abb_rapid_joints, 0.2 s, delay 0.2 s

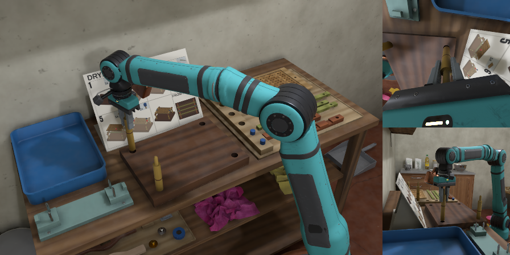R joints -31 16 80 0 85 102, 708 392 168, 0 0 -100, 95 32 0, 23. Base. Camera -347 675 975, 70 -35 -62, -48 -88 -4
MoveAbsJ [-31.1,15.5,79.7,0.1,84.6,102.3], vmax, fine, tool0;
g_MoveTo 22.8;
Set_base [0.0,0.0,0.0];

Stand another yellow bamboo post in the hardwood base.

MoveAbsJ [-31.1,15.5,80.9,0.1,83.5,102.3], vmax, fine, tool0;
g_MoveTo 0.1;
